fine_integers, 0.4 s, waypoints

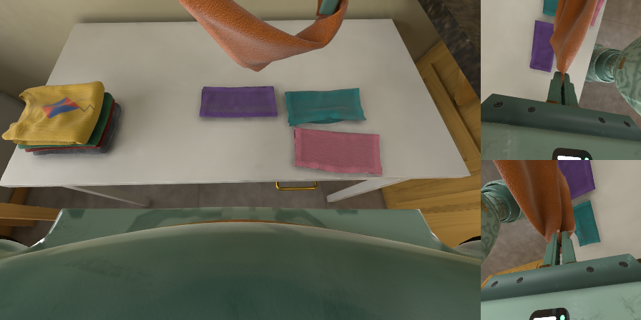R 457 -129 1133, -1 0 -100, 99 -13 -1, 6. L 449 87 1165, 5 -31 -95, -100 -1 -5, 3. Base. Head 0 69. Camera 144 0 1292, 36 0 -93, 0 -100 0
45676,-12864,113251,-23573,-20617,100,562,44878,8666,116455,20751,-20712,3850,284,0,0,0,17,12003

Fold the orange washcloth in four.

45397,-13322,110982,-22281,-22197,186,464,45128,9541,117954,21548,-21544,1533,26,1,1,0,14,11999
